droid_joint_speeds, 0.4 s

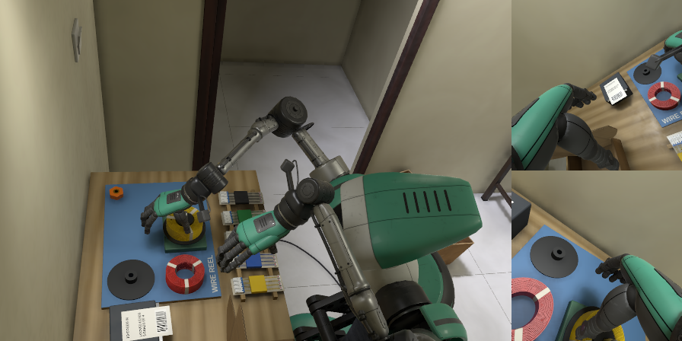R joints -20 124 49 109 82 -66 62, 606 -260 116, 1 -2 -100, 98 -20 1, 92, tips 15 -9 124, 21 98 126, 4 98 125, -12 97 122, -28 98 106. L joints 154 22 -83 94 -82 99 -107, 473 -13 318, 0 0 -100, -100 0 0, 96, tips 15 12 123, 21 -106 124, 4 -106 125, -13 -107 122, -28 -104 102. Torso joints 99. Base. Camera 741 538 1154, -29 -66 -69, -95 27 15

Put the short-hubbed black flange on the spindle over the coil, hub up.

[-0.50, 0.58, 0.16, -0.74, 0.31, 0.41, -0.49, 0.35, 0.000, 0.030, 0.002, 0.000, -0.028, -0.002, 0.000, -0.027, 0.001, 0.000, -0.023, 0.000, 0.000, -0.021, 0.009, 0.00, 0.00, 0.00, 0.00, 0.00, 0.00, 0.00, 0.00, 0.000, 0.000, 0.000, 0.000, 0.000, 0.000, 0.000, 0.000, 0.000, 0.000, 0.000, 0.000, 0.000, 0.000, 0.000, 0.000, 0.000, 0.000, 0.000]
